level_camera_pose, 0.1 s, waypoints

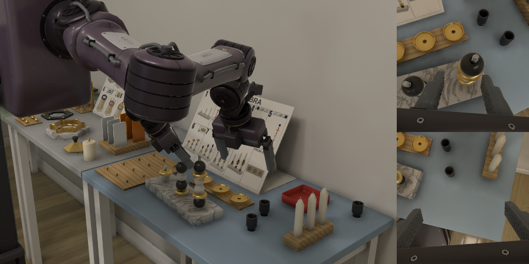R 113 439 1027, 23 90 36, 84 0 -55, 110. L -30 535 1243, 59 80 13, 22 0 -98, 48. Base. Camera 709, 0 34 94, 100 0 0
R528610507523590536584500445110 L493634561559580513522500402048 B500500500

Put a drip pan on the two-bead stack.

R528610507523590536583500445110 L491630571557582510517500401072
